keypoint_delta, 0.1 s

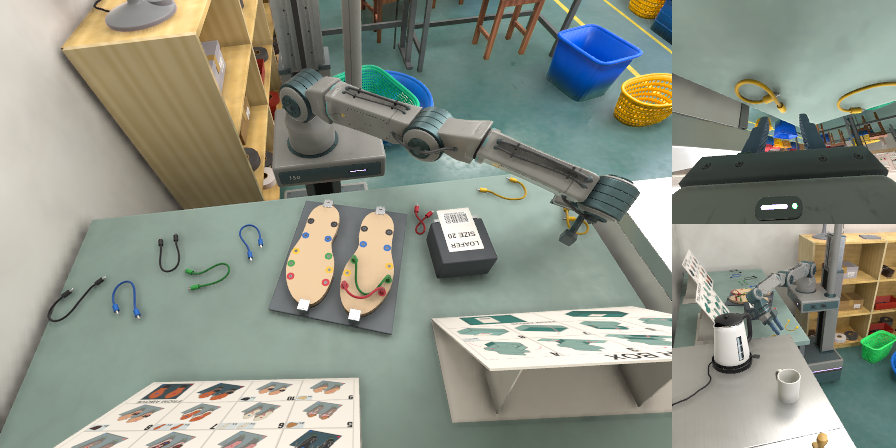R 526 669 493, 32 78 54, -86 -1 52, 43. Camera 1516, -6 82 57, 100 8 0

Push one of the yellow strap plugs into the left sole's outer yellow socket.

R501502499500499499500500500
